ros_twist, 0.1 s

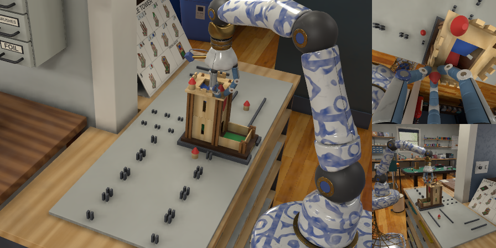R 446 -256 229, -6 -5 -100, -16 -98 6, 13, tips 0 -14 145, 14 8 145, -13 7 145. Base. Camera 62 980 991, 30 -77 -57, -92 -39 4

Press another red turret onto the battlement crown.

twist: {linear: {x: 0.001, y: 0.000, z: -0.019}, angular: {x: 0.00, y: 0.00, z: 0.00}}
gripper: {position: 0.000}
thumb: {thumb_x: 0.000, thumb_y: -0.101, thumb_z: 0.061}
index: {index_x: 0.148, index_y: 0.085, index_z: 0.123}
middle: {middle_x: -0.146, middle_y: 0.075, middle_z: 0.114}
cmd_vel: {linear: {x: 0.000, y: 0.000}, angular: {z: 0.00}}
